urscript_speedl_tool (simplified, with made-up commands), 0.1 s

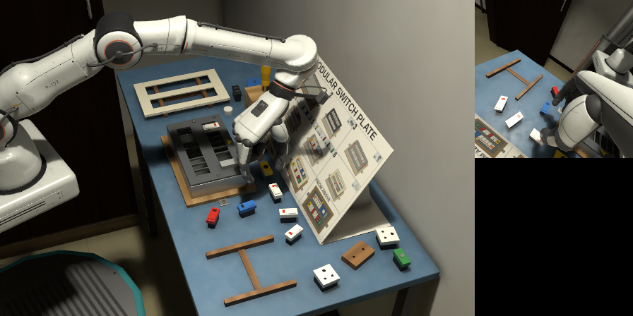R 60 1040 1095, 11 98 -14, -87 3 -48, 38, tips 21 25 176, 22 108 178, 9 61 105, -14 57 94, -30 55 85. Base. Camera 1155, 0 67 74, 100 1 0

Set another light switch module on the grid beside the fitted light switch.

speedl(in_tool([0.239, 0.019, 0.125, 0.03, 0.42, -0.49]), a=5)
rq_move(183)
set_thumb([0.000, 0.000, 0.000])
set_index([0.000, 0.000, 0.000])
set_middle([0.000, 0.000, 0.000])
set_ring([0.000, 0.000, 0.000])
set_little([0.000, 0.000, 0.000])
set_base([0.000, 0.000, 0.00])
